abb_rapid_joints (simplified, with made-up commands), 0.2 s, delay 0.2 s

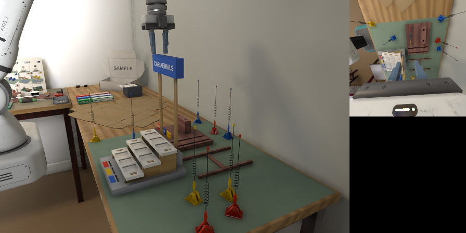R joints 3 20 82 -5 78 93, 601 -50 368, -1 -8 -100, 99 -10 0, 36. Torso joints 479. Base. Camera 159 -866 431, 50 80 -33, 85 -53 -1
MoveAbsJ [3.4,20.4,81.7,-4.6,78.4,93.5], v10, fine, tool0;
g_MoveTo 35.7;
Set_torso [479.1];
Set_base [0.0,0.0,0.0];

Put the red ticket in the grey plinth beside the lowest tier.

MoveAbsJ [0.7,24.6,86.4,1.7,68.9,94.7], v300, fine, tool0;
Set_base [-0.1,0.0,0.0];
